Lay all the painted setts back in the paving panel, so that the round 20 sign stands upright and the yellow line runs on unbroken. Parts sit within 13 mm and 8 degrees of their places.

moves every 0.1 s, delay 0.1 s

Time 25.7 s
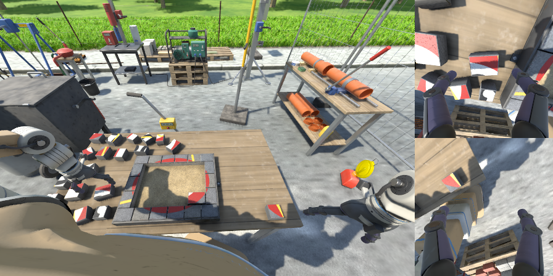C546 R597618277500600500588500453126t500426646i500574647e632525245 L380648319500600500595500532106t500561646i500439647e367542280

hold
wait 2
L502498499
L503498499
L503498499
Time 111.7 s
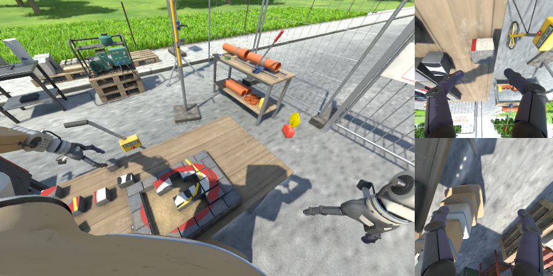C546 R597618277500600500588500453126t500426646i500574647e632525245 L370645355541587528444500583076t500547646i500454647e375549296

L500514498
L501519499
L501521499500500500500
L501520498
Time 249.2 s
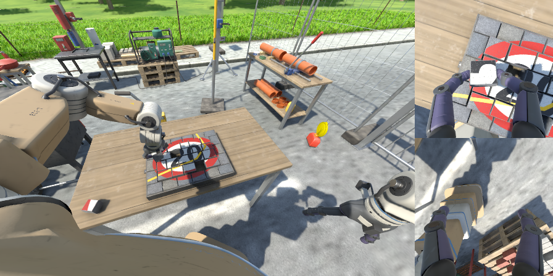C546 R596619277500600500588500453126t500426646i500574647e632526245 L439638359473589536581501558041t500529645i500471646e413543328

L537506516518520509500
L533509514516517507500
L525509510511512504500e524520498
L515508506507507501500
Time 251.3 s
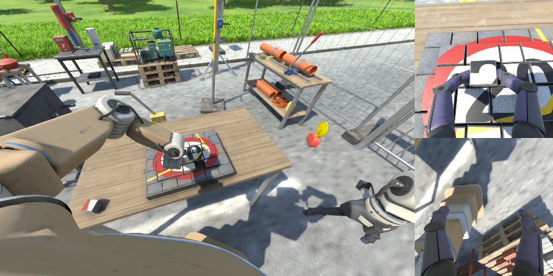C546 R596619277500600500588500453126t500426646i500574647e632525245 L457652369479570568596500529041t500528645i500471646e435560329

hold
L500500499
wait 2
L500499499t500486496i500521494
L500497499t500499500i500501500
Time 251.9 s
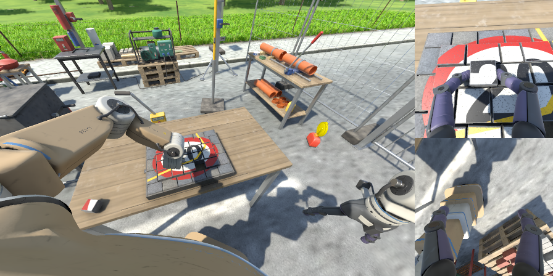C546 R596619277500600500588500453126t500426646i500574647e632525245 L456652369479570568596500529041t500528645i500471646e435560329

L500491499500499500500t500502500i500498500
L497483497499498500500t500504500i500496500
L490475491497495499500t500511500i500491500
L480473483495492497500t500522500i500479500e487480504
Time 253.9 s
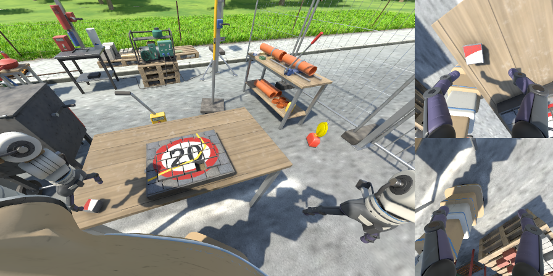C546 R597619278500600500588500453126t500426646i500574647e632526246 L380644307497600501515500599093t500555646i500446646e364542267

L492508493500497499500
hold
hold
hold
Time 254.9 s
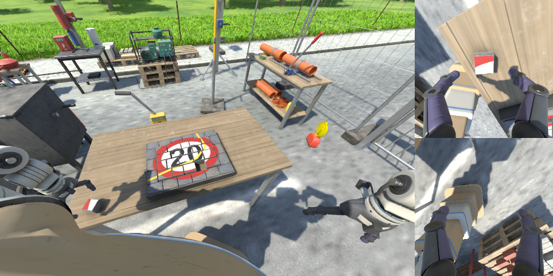C546 R597619278500600500588500453126t500426646i500574647e632526246 L375648303500600500509500600093t500555646i500446646e364542264

hold
L500500499t500493500i500506500
L500507499t500487500i500513500
L499515500i500513500
L499519500i500512500e503500524
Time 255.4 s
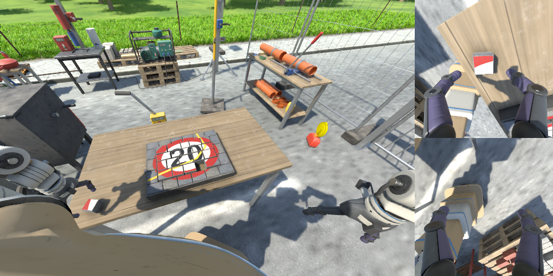C546 R597619278500600500588500453126t500426646i500574647e632526246 L375650304500600500509500600080t500548646i500451646e364542265

L499519499500500501500t500497500i500512500e504498527
L499514499t500497500i500512500e503498519
L500508499t500492500i500506500e503501515
L500503498t500488500i500505500
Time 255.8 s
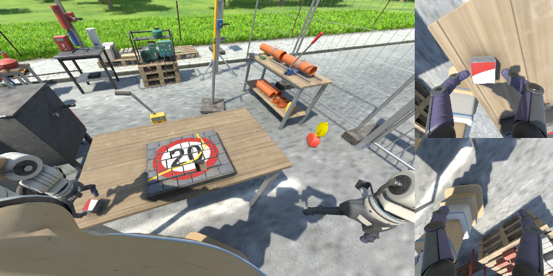C546 R597619278500600500588500453126t500426646i500574647e632526245 L374658304500600500509500600058t500541646i500466646e365542274

Lt500498500i500504500
Lt500490498i500521495
Lt500480494i500535487e500497505
Lt500471489i500543478
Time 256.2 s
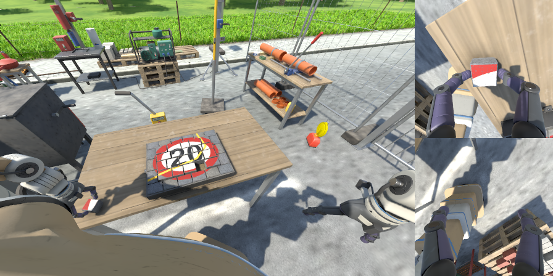C546 R597619278500600500588500453126t500426646i500574647e632526246 L374659304500600500509500600044t500533646i500472646e366542276

Lt500473490i500537482
Lt500474492i500536485
Lt500477494i500533487
Lt500479494i500531488
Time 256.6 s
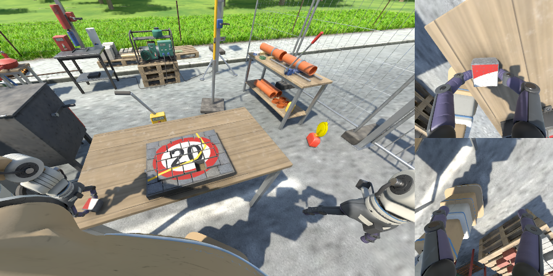C546 R597618278500600500588500453126t500426646i500574647e632525245 L374659304500600500509500600041t500532645i500474646e366541277

L501498499t500481495i500529489
L501493499t500482496i500526491
L501484499t500483496
L501472499i500525492
L501460499500499500500t500483496i500524492
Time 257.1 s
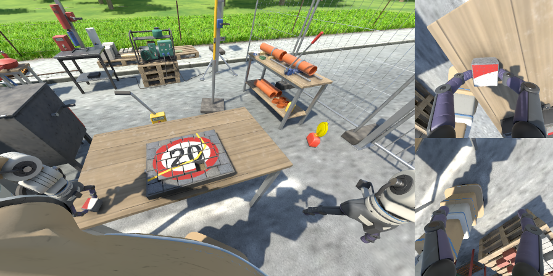C546 R597618278500600500588500453126t500426646i500574647e632525245 L374656304500600500509500600042t500532646i500474646e365540274

L509455503500495500500t500484496
L523461508500489500500i500523492
L537474514499484499500t500485497i500522493
L549485519499480499500
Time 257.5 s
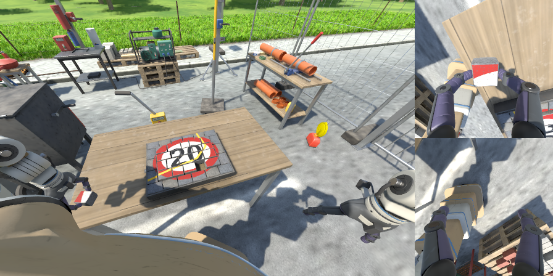C546 R597618278500600500588500453126t500426646i500574647e632526246 L379640306499600500501500600042t500532646i500474646e364536266

L555492522500477500500
L557496522500475500500
L557498521500473499500t500486497i500520494
L557498521500472499500
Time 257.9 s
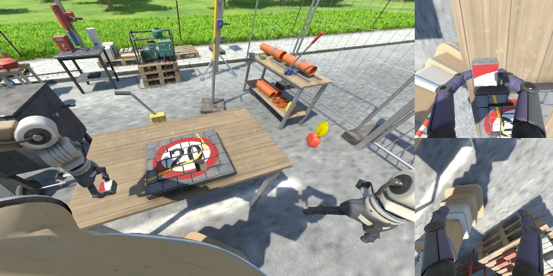C546 R597618278500600500588500453126t500426646i500574647e632525245 L401636315499600500468500595042t500533646i500474646e368539283

L558498521500470499500t500487497e535506558
L557498521500469499500i500519494e541505554
L557497522500469500500
L558498521500469499500
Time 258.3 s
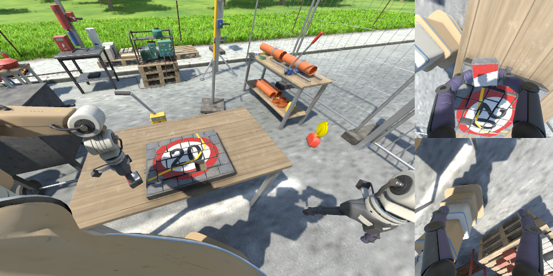C546 R597619277500600500588500453126t500426646i500574647e632526245 L425637325500600500432500573042t500533646i500474647e381543307

L557498521500469499500
L557498521500469500500e553503533
L557498521500470500500e557497529
L558497522500471499500e560495524
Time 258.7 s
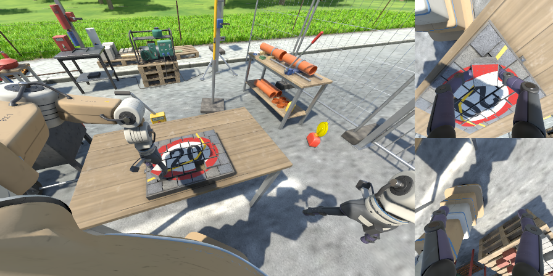C546 R597619277500600500588500453126t500426646i500574647e632525245 L449637334500600499406500535042t500533646i500474647e403545323

L557497522501473499500e560497518
L557499522501475500500
L554501521501478500500
L550504519501480499500
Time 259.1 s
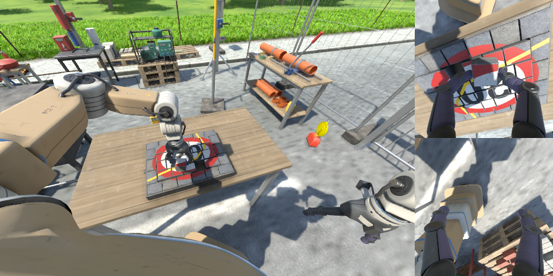C546 R596619277500600500588500453126t500426646i500574647e632525245 L474637344500600499400500495042t500533646i500474647e428544331

L540506515501485499500
L527509510501490500500
L514507506501495500500
hold
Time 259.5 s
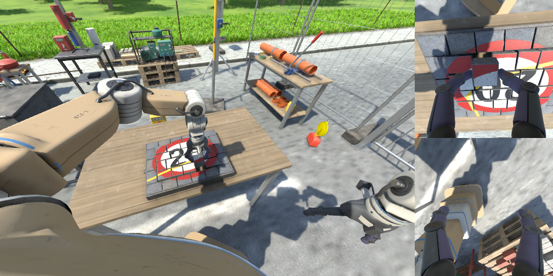C546 R596619277500600500588500453126t500426646i500574647e631525245 L492640351500600499404500472042t500533646i500474647e448548330

hold
hold
hold
hold
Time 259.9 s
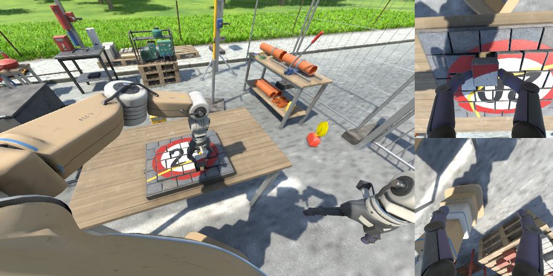C546 R596619277500600500588500453126t500426646i500574647e632525245 L493641352500600500404500471042t500533646i500474647e450549330

hold
L497498498
hold
hold
L498498499
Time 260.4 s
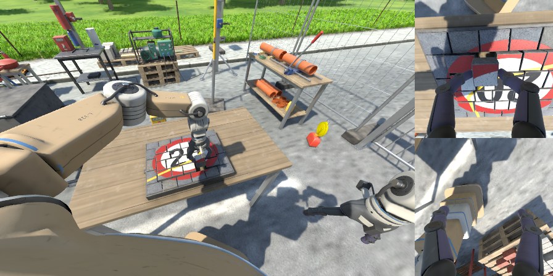C546 R596619277500600500588500453126t500426646i500574647e632525245 L493641352500600500404500471042t500533646i500474647e449549330

hold
L499498499500499500500
L499501499
L498505498
L498509498
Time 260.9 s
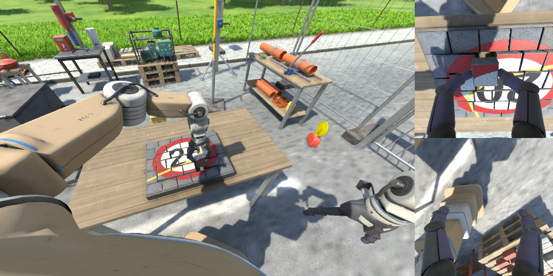C546 R596619277500600500588500453126t500426646i500574647e631525245 L492642352500600500405500470042t500533646i500474647e449549330

L498512498
L499512498
L499510499
L499508499
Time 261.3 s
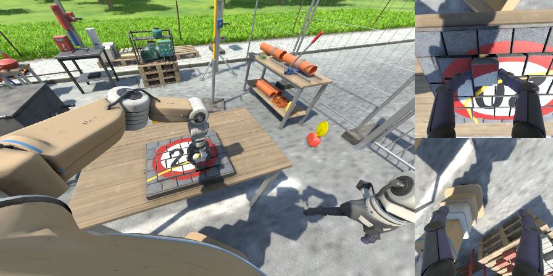C546 R596619277500600500588500453126t500426646i500574647e632525245 L492647352500600500405500470042t500533646i500474647e450553329

L499506499
L499504499
L498502499
hold
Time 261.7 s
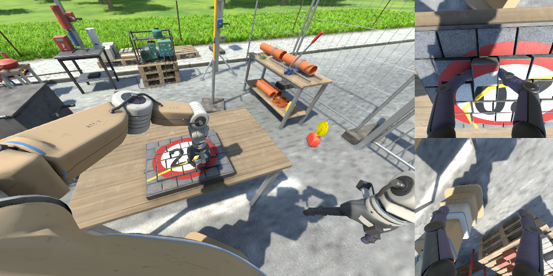C546 R596619277500600500588500453126t500426646i500574647e631525245 L492651352500600500405500470042t500533646i500474647e451555328

hold
Lt500493498i500511497
L499497498t500499500i500501500
L499493498t500502500i500498500
L499486499500499501500t500504500i500496500
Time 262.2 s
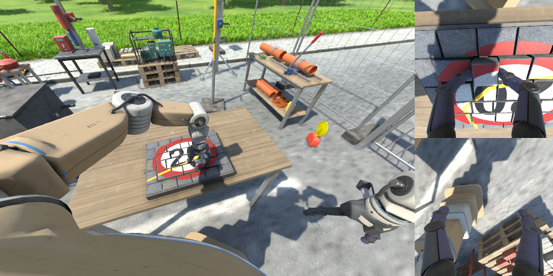C546 R596619277500600500588500453126t500426646i500574647e631525245 L492651352500600500405500470044t500534646i500473647e451555329

L497476499500498501500t500509500i500489500
L497468499500497500500t500519500i500478500e492479504
L493458500500495499500t500523500i500473500e489468507
L488452500500493500500t500515500e487460506
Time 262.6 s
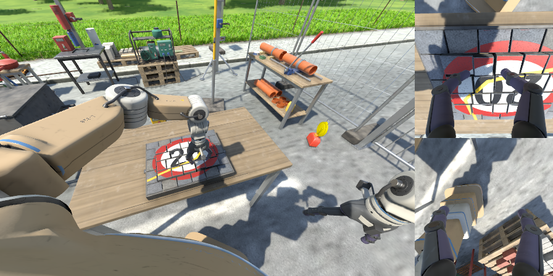C546 R596619277500600500588500453126t500426646i500574647e631525245 L492642352500600500405500468066t500544646i500462647e448549330

L481453500500492500500e482456504
L474458501499492500500e478459501
L467465502499492500500e472470499
L461472502499492501500e469478497
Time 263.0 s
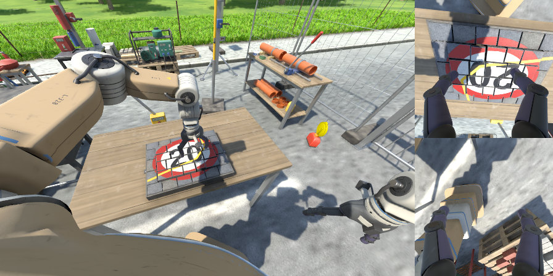C546 R596619277500600500588500453126t500426646i500574647e631526245 L485624353500600501410501457100t500559646i500442647e439532332

L458480503499493501500e469481495
L458487503500494500500e469486494
L467493502500496500500
L478497501
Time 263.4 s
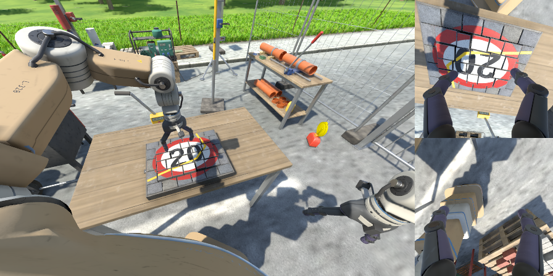C546 R596619277500600500588500453126t500426646i500574647e632526245 L468614354500600501415500448100t500559646i500442647e424523330

L489498500
hold
hold
L500499499500499500500
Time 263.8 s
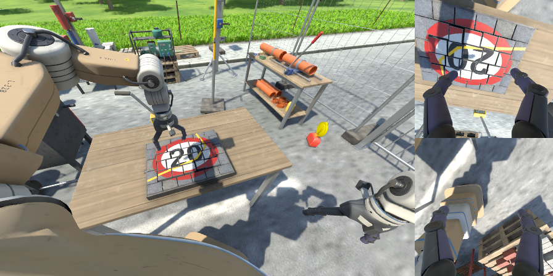C546 R596619277500600500588500453126t500426646i500574647e632526245 L462614355500600500415500447100t500559646i500442647e419523329

L500499499
L500499499500500500500
hold
hold
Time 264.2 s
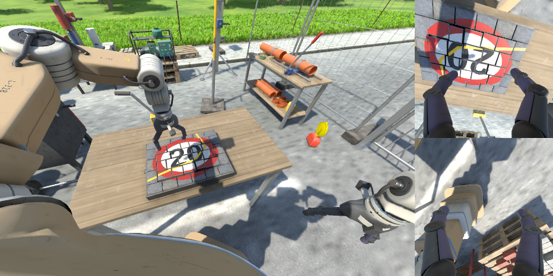C546 R596619277500600500588500453126t500426646i500574647e632526245 L462614355500600500416500446100t500559646i500442647e420523329

hold
hold
hold
hold
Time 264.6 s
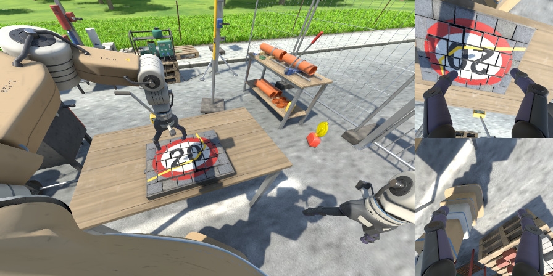C546 R596619277500600500588500453126t500426646i500574647e632526245 L462614355500600500416500446100t500559646i500442647e420523329

hold
hold
hold
hold
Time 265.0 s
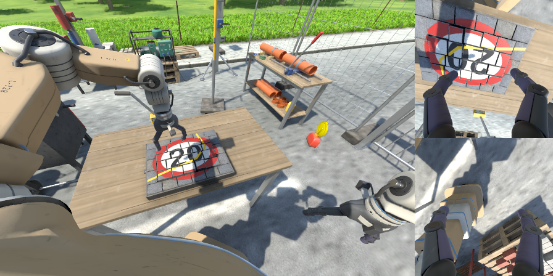C546 R596619277500600500588500453126t500426646i500574647e632526245 L462614355500600500416500446100t500559646i500442647e420523329

done
